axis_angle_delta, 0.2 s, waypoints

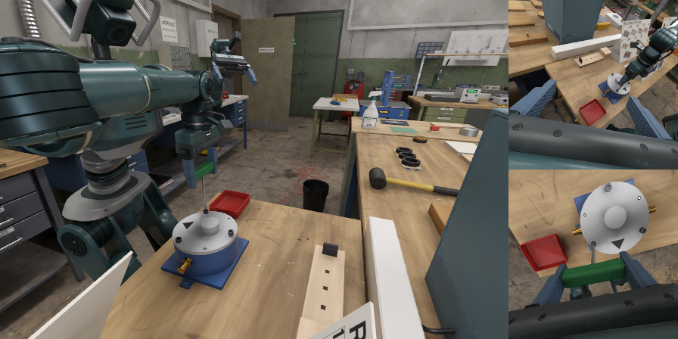R 327 -125 193, 0 -1 -100, -25 -97 1, 79. L 349 193 394, 45 -74 -50, -83 -56 8, 110. Base. Camera 534 -627 443, -14 90 -40, 99 16 0

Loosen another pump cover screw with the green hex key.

right position: 0.0 0.0 0.1; rotation: -0.01 -0.02 -1.00 25.6; gripper: 7.0
left position: 0.0 0.0 0.0
base: 0.0 0.0 0.0
